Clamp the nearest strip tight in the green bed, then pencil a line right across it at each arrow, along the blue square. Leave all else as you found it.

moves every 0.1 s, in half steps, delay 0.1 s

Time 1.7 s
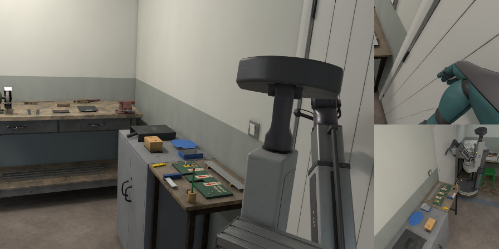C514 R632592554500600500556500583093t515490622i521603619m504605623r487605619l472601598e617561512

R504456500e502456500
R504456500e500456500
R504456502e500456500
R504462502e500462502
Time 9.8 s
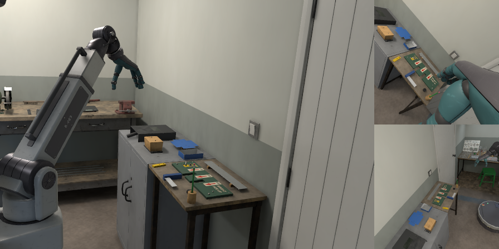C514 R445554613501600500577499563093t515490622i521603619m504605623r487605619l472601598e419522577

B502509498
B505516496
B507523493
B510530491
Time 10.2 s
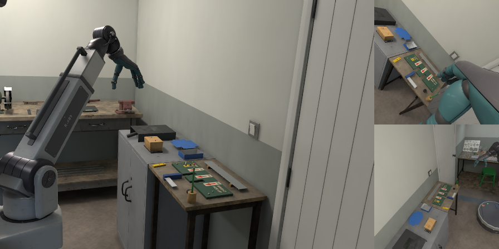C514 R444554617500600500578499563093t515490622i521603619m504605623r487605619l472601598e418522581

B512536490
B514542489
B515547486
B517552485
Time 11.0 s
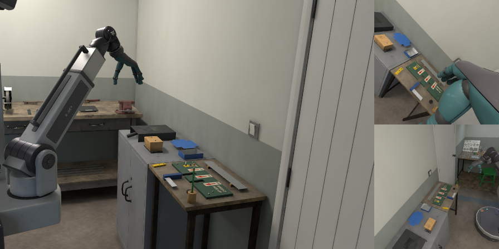C514 R439554651500600500583500556093t515490622i521603619m504605623r487605619l472601598e411522615

B523568481
B523571480
B524572479
B524572479
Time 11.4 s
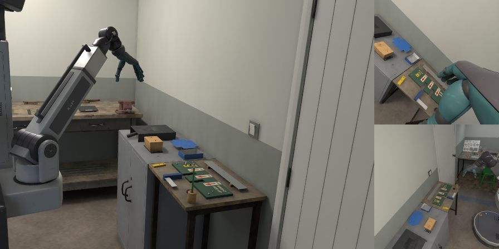C514 R438554676500600500586500551093t515490622i521603619m504605623r487605619l472601598e407522641

B523569480
B522568481
B522565482
B521564482
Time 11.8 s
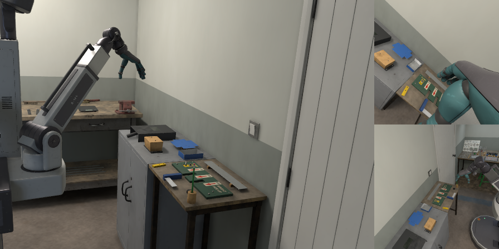C514 R437554699500600500588500547093t515490622i521603619m504605623r487605619l472601598e405522668

B520560483
B518555484
B517551485
B515546486
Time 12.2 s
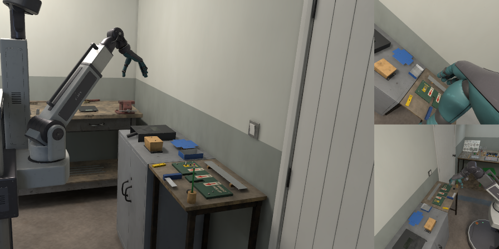C514 R438554723500600500591500542093t515490622i521603619m504605623r487605619l472601598e404522692

B513540489
B511534491
B509527492
B506521493
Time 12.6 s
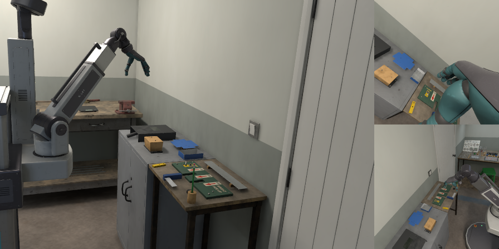C514 R439554737500600500592500539093t515490622i521603619m504605623r487605619l472601598e404522708

B504514496
B502507498
hold
hold
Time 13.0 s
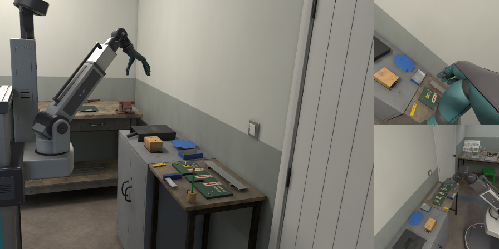C514 R440554741500600500593500538093t515490622i521603619m504605623r487605619l472601598e405522714

hold
hold
hold
hold
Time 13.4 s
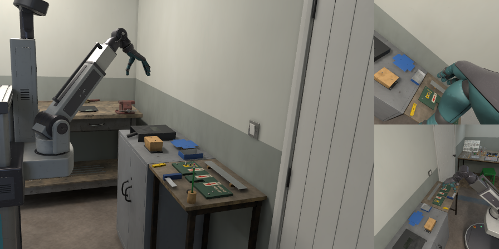C514 R439554741500600500593500538093t515490622i521603619m504605623r487605619l472601598e404522714

hold
R518510498t500502500i500498501m500498500r500498500l500498501
R534524501t500506500i500495502m500494500r500494500l500496502
R556542500t500509500i500492502m500491500r500491500l500494503
R576558498t500510500i500490503m500489500r500490500l500494503
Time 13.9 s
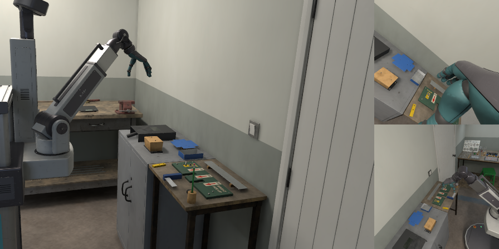C514 R442556741500600500592500538093t515493622i521601620m504603623r488603620l472600599e407524714

R596572496502500502500t500511500i500490502m500489500r500490500
R606580493t500510500m500490500r500490500l501495502
R611586489t500504500i500494501m500495500r500496500l501494502
R611586485502498500500t500502500m500497500r500496500l500494502
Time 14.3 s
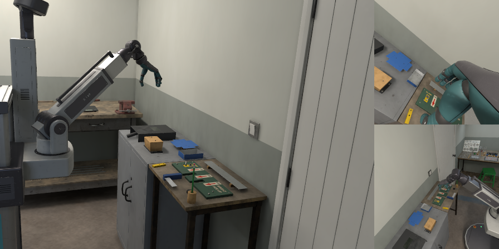C514 R460570740499600501592501538069t515505622i521590623m504590623r488590620l472593603e422536714

R609586481
R606586475502500500500t500502500l500502500
R608588473i500499500m500499500l500501500
R607588469502500500500t501512499i500493500m500495499l500499500
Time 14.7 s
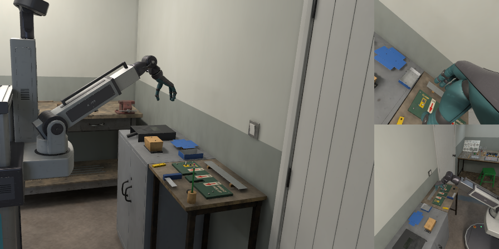C514 R482588737498600501592501539064t515508622i521586623m504587623r488586620l472588604e441550710

R603586468t500501500i500500499m500499500l500501500
R601588464i500502500l500499501
R600590460l501498501
R596588458502500500500m500501500l500498501
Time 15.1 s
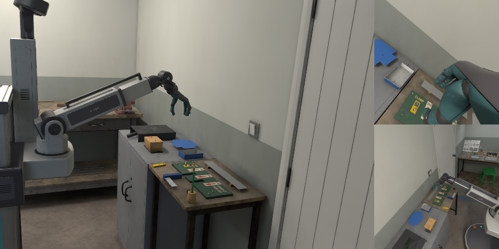C514 R504607730497600502592502539058t515512622i521585623m504585623r488586620l472589604e460565705

R596590454t500499500
R596592452
R594590450
R593590446500498500500
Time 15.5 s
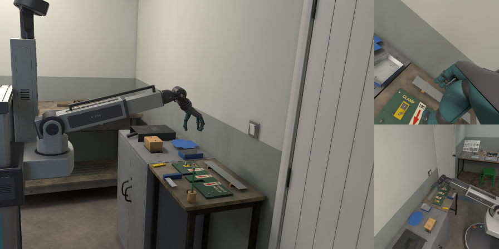C514 R523625721497600503592502540061t515509622i521586623m504586623r488586620l472587605e478581698

R591590445502498500500
R589590443
R577580446
R567570451500500500500
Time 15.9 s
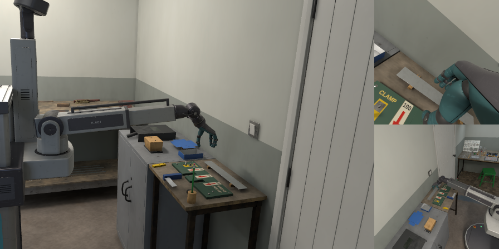C514 R542644710496600504591502541061t515509622i521586623m504586623r488586620l472587605e496597688

R547548465
R530532477
R515516488
hold
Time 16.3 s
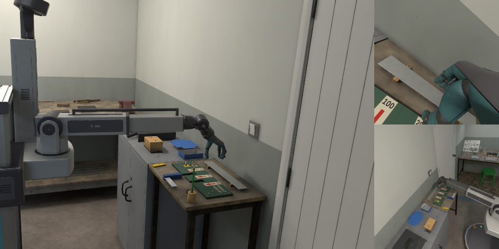C514 R553655702496600504591502541061t515509622i521586623m504586623r488586620l472587605e506606682

hold
hold
R516514500
R534532499
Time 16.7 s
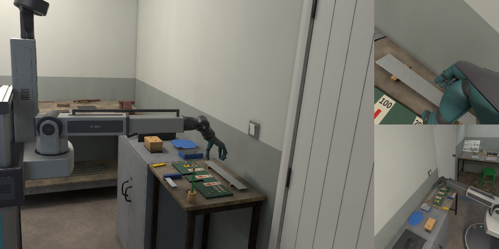C514 R553656702496600504591502541061t515509622i521586623m504586623r488586620l472587605e507607681

R554554497500502500500
R562564498
R550560499
R530546499500502498500
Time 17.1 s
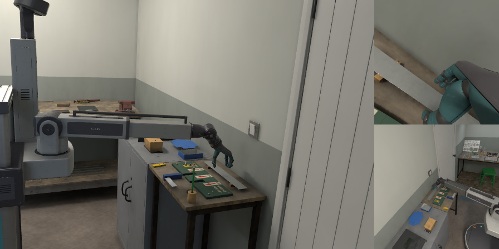C514 R565668701496600504592502540061t515509622i521586623m504586623r488586620l472587605e517616681

R514538499
R506534499
R502532500
R500528500
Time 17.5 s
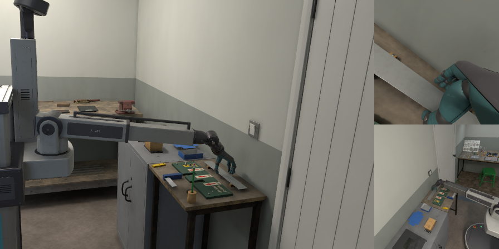C514 R568676701497600504592502539061t515509622i521586623m504586623r488586620l472587605e520624681

R500516500
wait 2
Rt500504500i500499500m500497500r500497500l500497501
Rt500507500i500496500m500493500r500494500l501494502
Rt500510500i500493500m500490500r500491500l501491502
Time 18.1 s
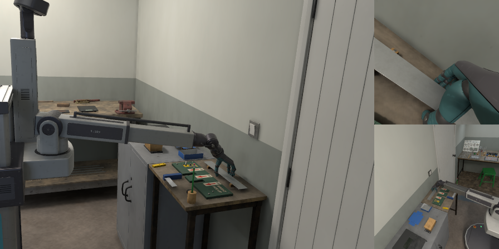C514 R567679701497600504592501539060t515510622i521586623m504585623r488586620l472587605e520627681

Rt500509500i500491500m500489500r500490500l500490502
Rt500507500i500491500m500495500r500495500l500496501
Rt500495500i500503500m500501500r500499500l500499500
Rt500501499i500504500m500500499r500498499
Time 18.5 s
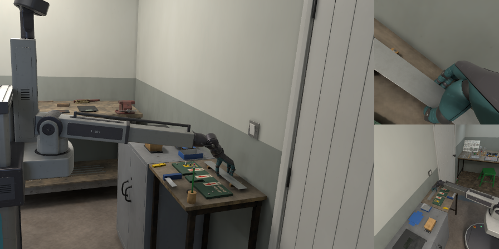C514 R568679701497600504592501539044t515517623i521578623m504575623r488577620l472576607e520627681

Ri500503500r500499500
Rt500504499i500498500m500497500l500498500
Rr500499500
Ri500497499m500497500l500497501
Rt500504499i500498499
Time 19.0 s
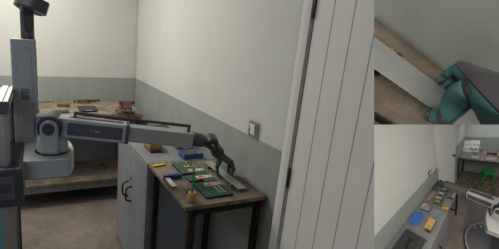C514 R567679701497600504592501539046t515516622i521579623m504575623r488577620l472575607e520627681

Rt500505499i500497499m500496499l500498500
Rt500506499i500497500l500499500
hold
R500492500r500499500l500498500
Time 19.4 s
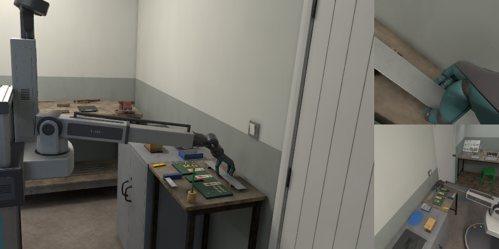C514 R568679701497600504592501539044t515516622i521577623m504574623r487576620l472574608e520627681

R502478500i500499500
R500462498
R498448498
R494444497
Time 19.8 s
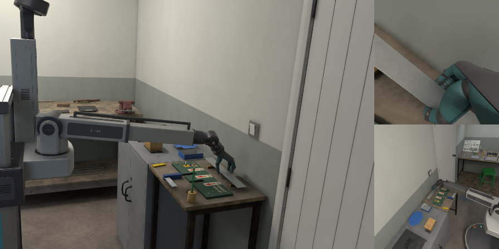C514 R567674701497600504592501539044t515516622i521578623m504574623r487576620l472572608e520624681

R485452493
R468464485
R447480477
R431488469
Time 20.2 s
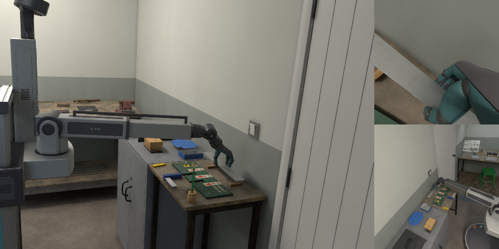C514 R563665699497600504592501539044t515517622i521578623m504574623r487576620l472572608e517615680

R420494464
R416496462
R416498462
R416500462
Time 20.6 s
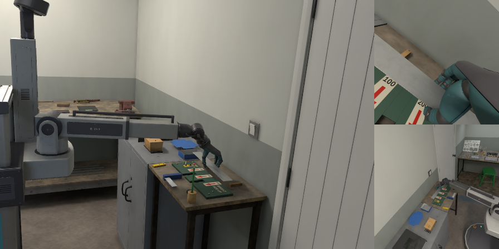C514 R546664692497600504592501539044t515517622i521578623m504574623r487576620l472572608e500614674

R418500464
R422500466
R431504469
R449514477
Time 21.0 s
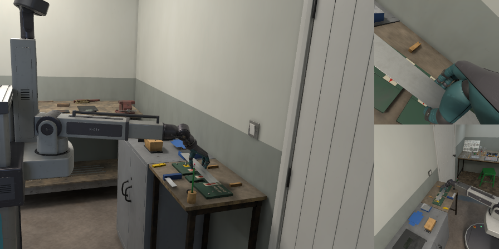C514 R528665684497600504592501539044t515517622i521578623m504574623r487576620l472572608e483614667

R471524487
R487530495
R498532498
R502524500
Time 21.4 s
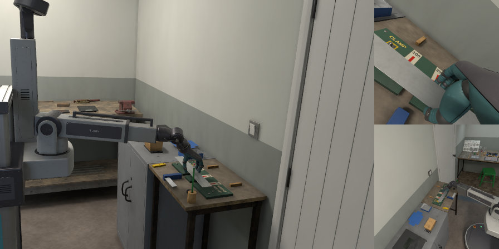C514 R522670682497600504592501539044t515517622i521578623m504574623r487576620l472572608e475618664

hold
hold
R502498500
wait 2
R502504500500498500500
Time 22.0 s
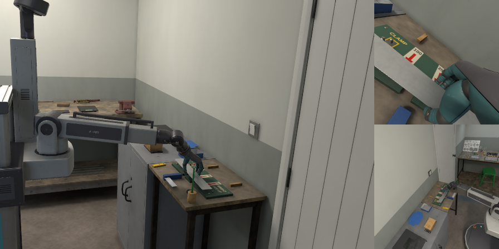C514 R523673682497600504592501539044t515517622i521578623m504574623r487576620l472572608e475621664

R502512502498496500500
R502516502496494498500
R502516502t499504500
Rt500501500i500499500m500499500
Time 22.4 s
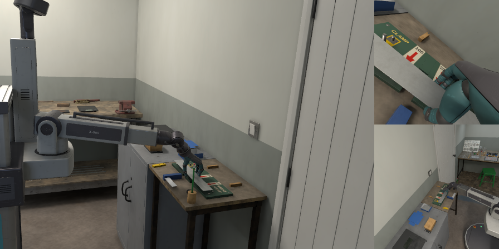C514 R523675682497600502591502541044t515517622i521578623m504574623r487576620l472572608e476623664

R500502500500498500500t500499500i500501500m500501500r500501500
R500500500l500501500
Ri500502500m500501500r500502500l500502500
Rt500500499m500502500
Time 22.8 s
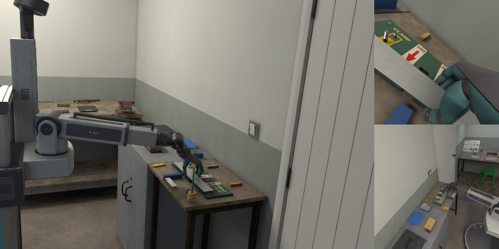C514 R523676682498600502590501543047t515514622i521578623m504575623r487577620l472572608e476624664

Rt500497500i500503500m500503500r500503500l500504500
Rt500497500m500506500r500505500l500505499
Rt500499500l500506499
hold
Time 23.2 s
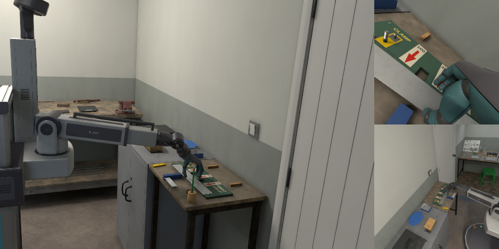C514 R523676682498600502590501543052t515513622i521581623m504579623r487580620l472577607e476624664

hold
hold
R500500498502502496500
R496500496503504492500
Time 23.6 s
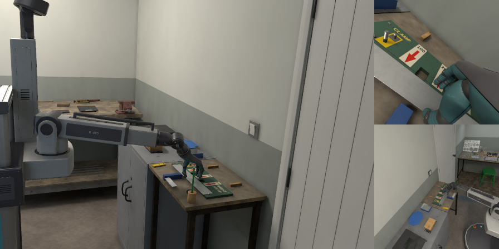C514 R523676682498600502590501543053t515513622i521581623m504582623r487583620l472581607e476624664

R494500497503504490500l500503499
R494500497503504490500
R496500496503502490500
R496500496503502492500
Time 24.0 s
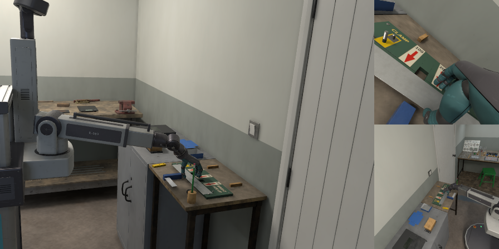C514 R522676682505600504591493540053t515513622i521581623m504582623r487583620l472583606e471625663

R500502498503502494500
R506504501
R510504503
R513502505
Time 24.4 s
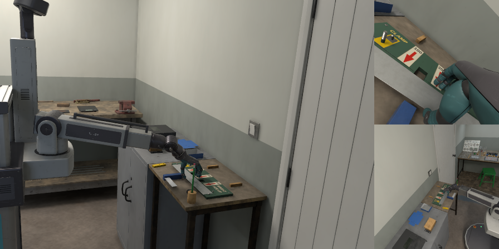C514 R522676682509599506591489539053t515513622i521581623m504582623r487583620l472583606e469627663

R513502505
R511502505
R506502503t499500501
hold
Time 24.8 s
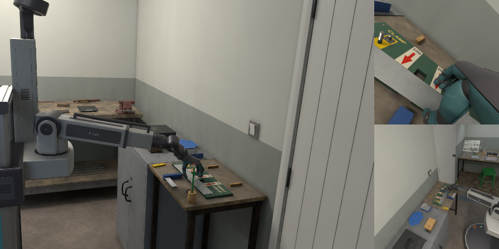C514 R524676682509599506591489539054t515512622i521581623m504582623r487583620l472583606e471627663

hold
R504502500t500502500
R502500500t500503500
R500486500
R496472504500504500500i500497500m500498500r500498500l500498500
R489466511500512500500t500501499i500493500m500495500r500495500l500495501
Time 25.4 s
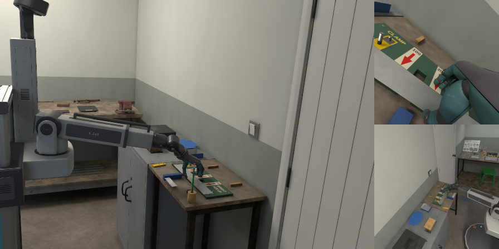C514 R524675682509599506591489539054t515512622i521581623m504582623r487583620l472583606e471626663

R478470522500520502500l500497501
R458480540500538504500t500499500m500495500r500495500l500498501
R441488556501552506500t500502500i499500500m501500500r500496500l500497501
R430492565499560506500t501506500i500498500m500499500
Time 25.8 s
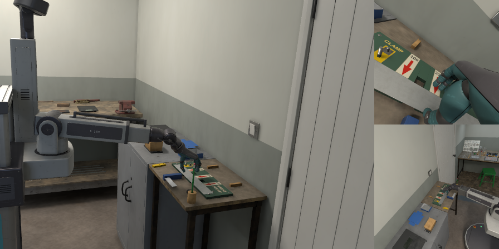C514 R519669687508600505597491524047t515513622i521575623m504577623r487578620l472580607e464620671

R430494567499562506500t500502500i500499500m500498500l500498500
R432494565500564504500t500504500l500499500
R432492565500564504500t500501500m499500500
R432492565499564506500t500506499i500497500m500499500
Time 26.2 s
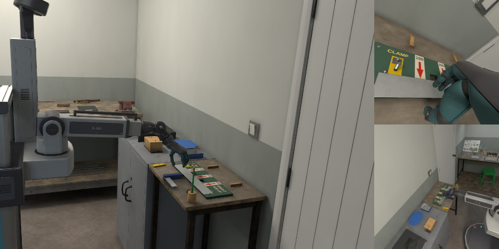C514 R504668701506600502598494480042t515517622i521574623m504575623r487575620l472577607e450618693

R432494565499562508500t500501500i500500501
R432496565501562508500t500502500i500501500m500499500
R436496563501560508500l500499500
R449496549501548506500
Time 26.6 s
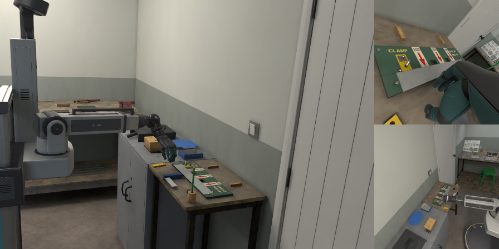C514 R489666714503600500579498439038t515520622i521574623m504574623r487575620l472577607e443616715

R465498534501532506500
R482500518501516506500l501499500
R497500506500506504500
hold
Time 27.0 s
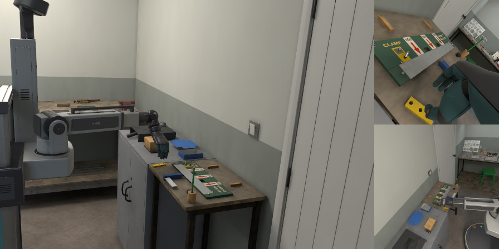C514 R481665722501600500561499420038t515521622i521574623m504574623r487575620l472575607e442615726

hold
R502502498
hold
R502502498
R504502498
hold
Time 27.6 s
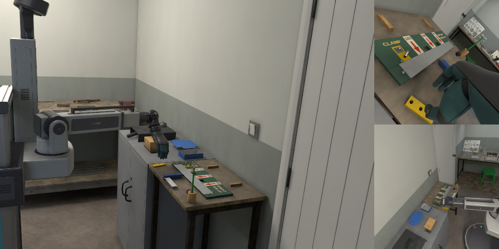C514 R481665722500600500560500420038t515521622i521574623m504574623r487575620l473575607e442615727

hold
hold
R497522506r500499500l499501500
R489542513t500505499i500498500m500499500
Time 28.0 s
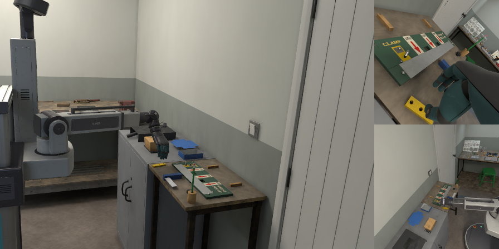C514 R481666722500600500560500420038t515521622i521574623m504574623r487575620l473575607e442615727

R489550515t500501500i500499500
R493546511t500503500
R496542504t500499500
R500536500t500499500
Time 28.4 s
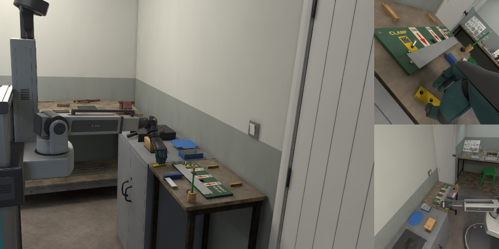C514 R479676725500600500560500420035t515523622i521573623m504573623r487574620l472576607e440623729

R502520498500500500500
hold
hold
Rt500502500i500498500m500497500r500496500l500492501
Rt500506500i500495500m500493500r500492500l500489501
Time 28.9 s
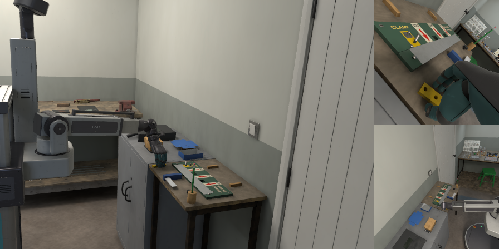C514 R479680725500600500560500420036t515522622i521573623m504573623r487574620l472576607e440627729

Rt500509500i500491500m500490500r500489500l500487500
Rt499511500i500490499m500489500r500489500l500493500
Rt499510500i500489499m500495500r500494500l500495500
Rt500501499i500501500m500500499l500499500
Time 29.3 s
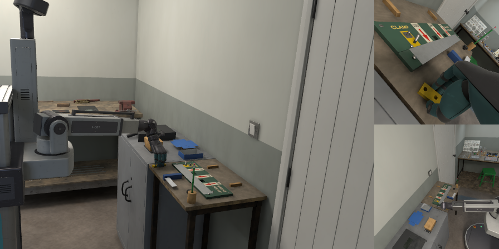C514 R479679725500600500560500420021t515528622i521565623m504564623r487563620l472563608e440627729

Rt500507497i500499500m501499499
R502504500t501513495i500495499m501497498r500498499
Rt501514495i500493498m501496498
Rt501515495i499491498m500494498r500497499
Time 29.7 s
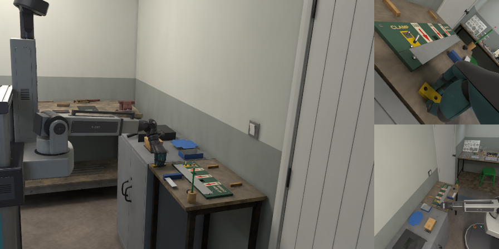C514 R479680725500600500560500420020t516529621i521565623m504564623r487562620l472562608e440627729

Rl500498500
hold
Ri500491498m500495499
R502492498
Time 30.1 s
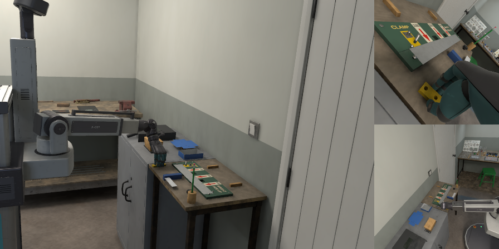C514 R479680725500600500560500420019t516530621i520565623m504563623r487561620l472560608e440627729

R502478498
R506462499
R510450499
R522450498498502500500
